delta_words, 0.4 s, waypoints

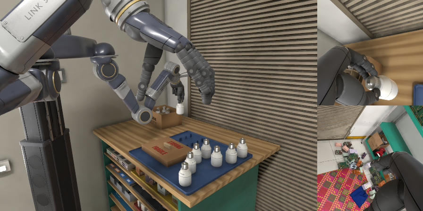R 21 75 361, 0 100 0, 98 0 -21, 96, tips 15 -12 123, 21 106 124, 4 106 125, -13 107 122, -28 104 102. L 121 298 1256, 0 100 0, -33 0 -94, 19, tips 15 -30 124, 24 -64 125, 6 -65 125, -10 -42 56, -22 -42 51. Base. Camera 510, -1 25 97, 100 4 0

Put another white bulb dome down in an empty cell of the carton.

R right 0 tipaway 0 L left 69 down 3 away 130 tipaway 0 close 14t501491498i498505498m500504499r500500500l501501501 B500500500
